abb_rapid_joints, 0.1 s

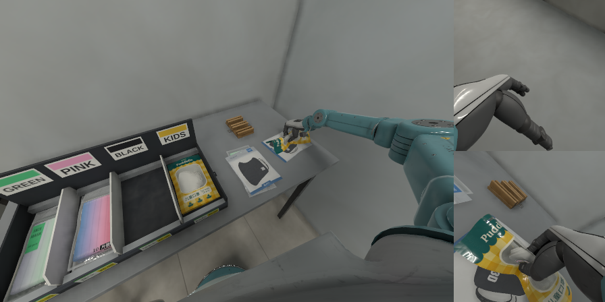R joints 69 63 -88 60 103 -27 -18, 561 -515 21, 4 0 -100, 99 10 4, 5, tips 16 32 123, 21 49 124, 5 54 124. L joints 140 62 -24 134 69 -115 136, 207 298 752, 83 -50 24, -45 -86 -24, 96, tips 15 12 123, 21 -106 124, 4 -106 125. Torso joints 341. Base. Head -20 48. Camera 131 -27 555, 63 -23 -74, -34 -94 0
T_ROB_R: MoveAbsJ [69.0,63.3,-87.8,60.2,102.8,-27.0,-18.0], vmax, fine, tool0;
T_ROB_R: g_MoveTo 4.9;
T_ROB_R: Set_thumb [15.6,31.7,122.9];
T_ROB_R: Set_index [20.8,49.2,123.8];
T_ROB_R: Set_middle [4.6,54.0,124.1];
T_ROB_L: MoveAbsJ [139.9,62.0,-23.5,134.3,68.8,-115.1,135.9], vmax, fine, tool0;
T_ROB_L: g_MoveTo 96.0;
T_ROB_L: Set_thumb [15.2,11.9,123.1];
T_ROB_L: Set_index [21.2,-105.7,124.2];
T_ROB_L: Set_middle [4.1,-106.2,125.3];
Set_torso [340.6];
Set_base [0.0,0.0,0.0];
Set_head [-20.0,48.0];

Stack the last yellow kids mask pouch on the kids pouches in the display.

T_ROB_R: MoveAbsJ [69.3,63.5,-87.8,60.6,102.4,-27.2,-17.6], vmax, fine, tool0;
T_ROB_R: g_MoveTo 0.0;
T_ROB_R: Set_thumb [15.7,33.0,122.7];
T_ROB_R: Set_index [20.5,46.4,123.4];
T_ROB_R: Set_middle [4.6,52.0,124.1];
T_ROB_L: Set_middle [4.1,-106.1,125.3];
Set_head [-19.9,48.1];
